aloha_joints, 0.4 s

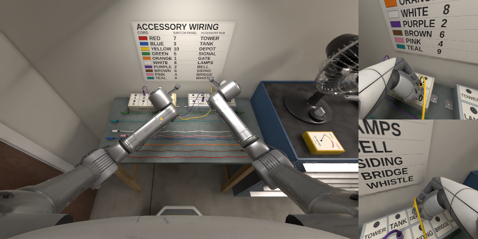R joints 28 16 -25 82 -2 -62 85, 765 -191 78, 32 39 -86, 78 -63 1, 0, tips 17 39 135, 19 61 137, 7 49 68, -11 47 60. L joints 30 12 -41 85 -9 -70 102, 719 56 75, 32 -40 -86, -78 -63 0, 0, tips 17 -40 134, 18 -61 136, 7 -49 68, -11 -47 61. Torso joints 855. Base. Head 0 54. Camera 127 0 703, 58 0 -81, 0 -100 0
[0.523, 0.204, -0.723, 1.477, -0.164, -1.221, 1.778, 0.00, 0.017, -0.040, 0.134, 0.018, -0.061, 0.136, 0.007, -0.049, 0.068, -0.011, -0.047, 0.061, 0.493, 0.282, -0.443, 1.423, -0.037, -1.077, 1.480, 0.00, 0.017, 0.039, 0.135, 0.019, 0.061, 0.137, 0.007, 0.049, 0.068, -0.011, 0.047, 0.060, 0.855, 0.000, 0.000, 0.000, 0.002, 0.949]

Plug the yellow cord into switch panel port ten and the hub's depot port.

[0.517, 0.196, -0.729, 1.432, -0.172, -1.185, 1.789, 0.00, 0.023, -0.072, 0.118, 0.024, -0.028, 0.119, 0.007, -0.049, 0.067, -0.011, -0.046, 0.060, 0.493, 0.275, -0.454, 1.378, -0.044, -1.039, 1.492, 0.00, 0.016, 0.074, 0.117, 0.024, 0.025, 0.116, 0.007, 0.048, 0.068, -0.012, 0.047, 0.060, 0.854, 0.000, 0.000, 0.000, 0.004, 0.948]
